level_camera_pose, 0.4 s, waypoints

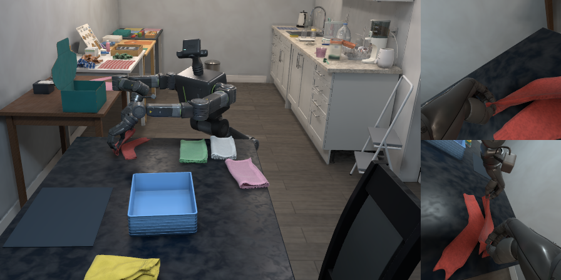R -411 793 2150, -2 100 -3, -49 -3 -87, 0, tips 15 45 122, 21 57 126, 4 54 124, -13 51 121, -27 52 110. L -448 814 1929, -5 100 -1, 97 5 24, 0, tips 16 -44 122, 21 -59 125, 4 -58 124, -12 -55 122, -28 -57 109. Base. Camera 1632, 1 37 93, 100 -2 0
R397698788498600497451497413000t500500500i500500500m500500500r500500500l500500500 L388703732495600499597505524000t500500500i500500500m500500500r500500500l500500500 B500500500

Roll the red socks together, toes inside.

R402696788499600497450497414000t503514494i499488496m500496498 L394696732497600499597504525000t501487495i499511496m500504499r500501500l500501500
